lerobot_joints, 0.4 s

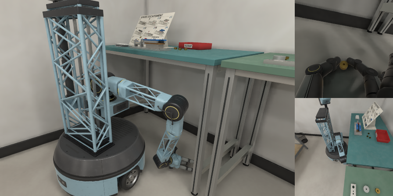R joints 81 93 9 106 -55 -67 60, 434 -445 21, 87 -25 -42, -22 -97 12, 16, tips 0 -21 175, 30 127 155, 0 18 177, -30 125 157. Torso joints 10. Base. Camera -627 -881 951, 75 57 -35, 61 -80 1
{"j1.pos": 81.4, "j2.pos": 92.9, "j3.pos": 8.5, "j4.pos": 105.6, "j5.pos": -55.3, "j6.pos": -67.2, "j7.pos": 60.1, "grip.pos": 11, "thumb_x.pos": 0.0, "thumb_y.pos": -21.1, "thumb_z.pos": 175.4, "index_x.pos": 30.3, "index_y.pos": 126.5, "index_z.pos": 155.0, "middle_x.pos": 0.0, "middle_y.pos": 18.2, "middle_z.pos": 177.3, "ring_x.pos": -30.3, "ring_y.pos": 124.7, "ring_z.pos": 157.0, "t1.pos": 10.2, "forward.pos": 0.0, "left.pos": 0.0, "turn_left.pos": 0.0}

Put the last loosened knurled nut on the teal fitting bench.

{"j1.pos": 81.5, "j2.pos": 92.9, "j3.pos": 8.2, "j4.pos": 105.6, "j5.pos": -55.9, "j6.pos": -67.2, "j7.pos": 60.4, "grip.pos": 10, "thumb_x.pos": 0.0, "thumb_y.pos": -20.5, "thumb_z.pos": 176.3, "index_x.pos": 30.3, "index_y.pos": 126.6, "index_z.pos": 154.9, "middle_x.pos": 0.0, "middle_y.pos": 18.4, "middle_z.pos": 178.5, "ring_x.pos": -30.3, "ring_y.pos": 127.9, "ring_z.pos": 153.6, "t1.pos": 10.2, "forward.pos": 0.0, "left.pos": 0.0, "turn_left.pos": 0.0}
